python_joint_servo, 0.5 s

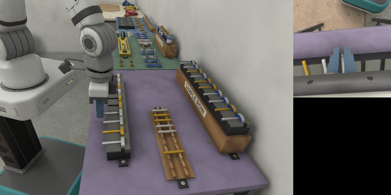R joints 15 18 128 -4 38 -35, 431 -106 43, -7 -2 -100, -39 92 0, 7. Torso joints 433. Camera 653 -493 404, -17 81 -57, 97 25 7
arm.servo_j([0.254, 0.320, 2.230, -0.068, 0.655, -0.603])
arm.gripper.move(0.007)
torso.move(0.433)

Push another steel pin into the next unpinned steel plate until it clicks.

arm.servo_j([0.230, 0.343, 2.193, -0.065, 0.671, -0.582])
arm.gripper.move(0.000)
